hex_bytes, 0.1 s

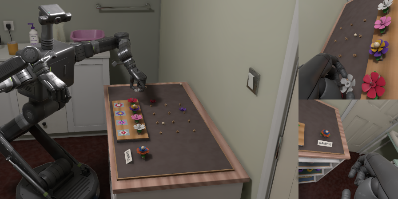R -361 632 1270, 0 100 0, 89 0 -45, 14, tips 17 27 106, 18 67 108, 6 43 74, -10 40 66, -21 39 60. L -50 793 1753, 4 100 -2, -75 4 66, 18, tips 16 -23 106, 17 -69 108, 6 -43 69, -10 -41 61, -22 -40 55. Base. Camera 893, 1 43 90, 100 -2 0

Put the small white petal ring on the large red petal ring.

800800800800800800DB980080080080080080080080080080080080080080080087381783C8067FC81FD47800800800800800800800800800800800800800800800800800800
